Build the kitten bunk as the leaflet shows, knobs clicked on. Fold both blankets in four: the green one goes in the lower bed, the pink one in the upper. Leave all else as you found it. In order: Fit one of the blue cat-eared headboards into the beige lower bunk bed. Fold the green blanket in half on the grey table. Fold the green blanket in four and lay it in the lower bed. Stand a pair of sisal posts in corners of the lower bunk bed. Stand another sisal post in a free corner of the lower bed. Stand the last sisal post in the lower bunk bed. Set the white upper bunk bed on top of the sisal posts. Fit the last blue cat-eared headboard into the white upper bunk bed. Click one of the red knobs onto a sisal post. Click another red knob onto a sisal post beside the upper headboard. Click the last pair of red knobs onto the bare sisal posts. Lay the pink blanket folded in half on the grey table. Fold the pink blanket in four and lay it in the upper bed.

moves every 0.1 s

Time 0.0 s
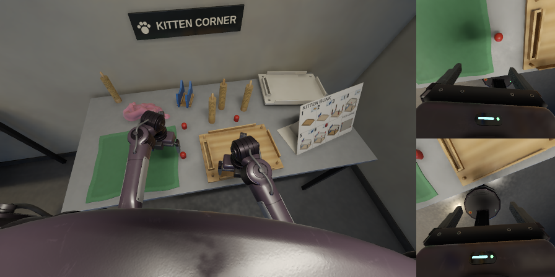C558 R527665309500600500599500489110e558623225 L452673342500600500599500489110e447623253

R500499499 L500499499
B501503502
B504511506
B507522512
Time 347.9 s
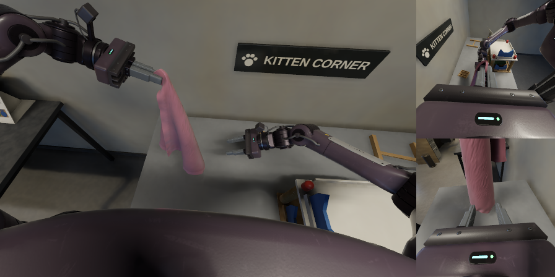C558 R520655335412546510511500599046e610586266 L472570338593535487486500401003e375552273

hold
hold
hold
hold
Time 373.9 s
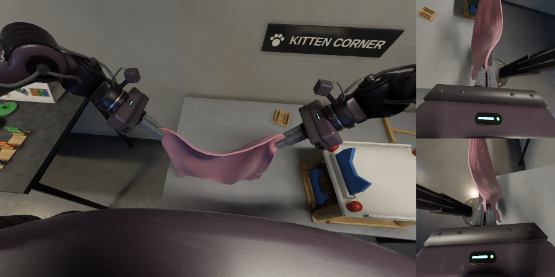C558 R546599307435576497511514598003e629555246 L469599316562576482489486402003e374545272

hold
hold
hold
hold
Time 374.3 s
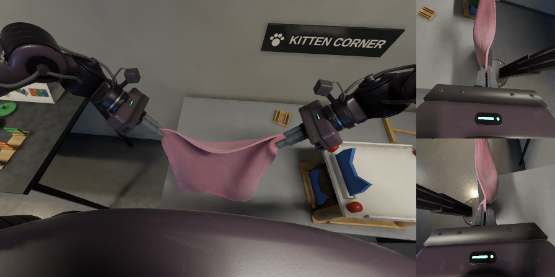C558 R546599307435576497511514598003e629555245 L468599316562576482489486402003e374545271

hold
hold
hold
hold
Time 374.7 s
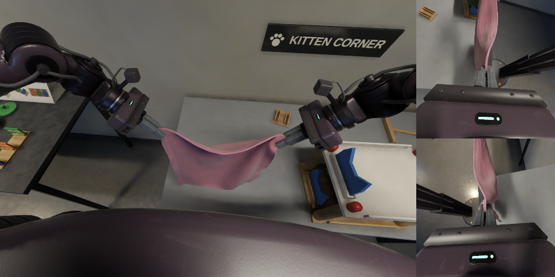C558 R546599307435576497511514598003e629555245 L469599316562576482489486402003e374545271

hold
hold
hold
hold
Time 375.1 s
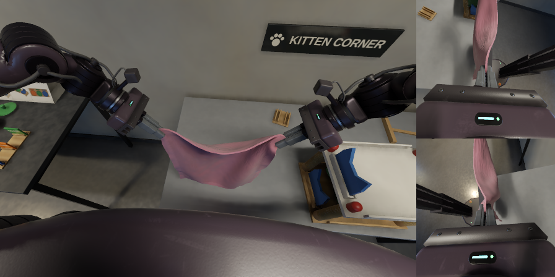C558 R546599307435576497511514598003e629555245 L469599316562576482489486402003e374545272

hold
hold
hold
hold
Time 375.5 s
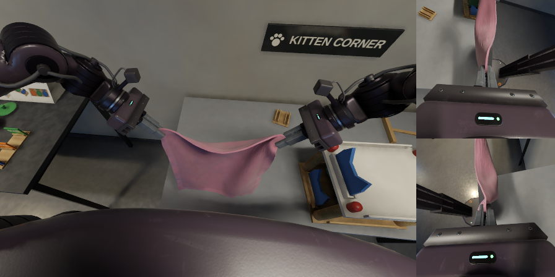C558 R546599307435576497511514598003e629555245 L469599316562576482489486402003e374545271

hold
hold
hold
hold
